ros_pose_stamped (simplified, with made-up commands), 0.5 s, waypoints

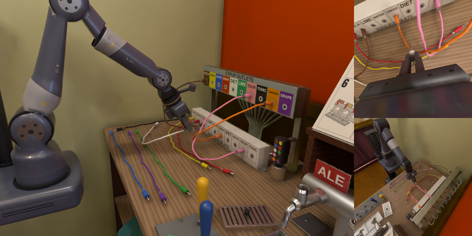R 565 -17 994, 49 -1 -87, -2 -100 0, 13. Base. Camera 164 -813 1335, 38 86 -32, 91 -41 0
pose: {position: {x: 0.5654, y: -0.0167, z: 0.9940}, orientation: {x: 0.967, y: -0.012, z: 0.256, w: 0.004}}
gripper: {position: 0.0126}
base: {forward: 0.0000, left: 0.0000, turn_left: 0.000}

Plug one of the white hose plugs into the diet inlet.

pose: {position: {x: 0.6736, y: -0.0319, z: 0.9440}, orientation: {x: 0.966, y: -0.009, z: 0.258, w: 0.003}}
gripper: {position: 0.0003}
base: {forward: 0.0003, left: 0.0000, turn_left: 0.000}
